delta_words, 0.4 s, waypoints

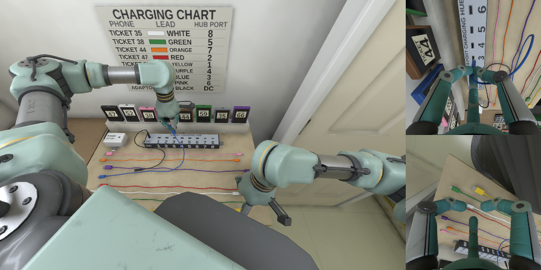R 140 511 158, -2 100 1, -100 -2 2, 29, tips 0 -22 133, 20 11 132, -19 11 133. L -130 489 450, -1 100 -1, 44 0 -90, 0, tips 0 7 146, 8 -5 147, -7 -4 147. Base. Head 27 50. Camera 597, 0 77 64, 100 0 0

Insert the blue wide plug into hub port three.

R down 1 near 4 tipright 1 close 1t500500500i500500500m500500500 L right 1 down 5 near 1 tipaway 0 close 1t500491495i488508492m512507493 B500500500
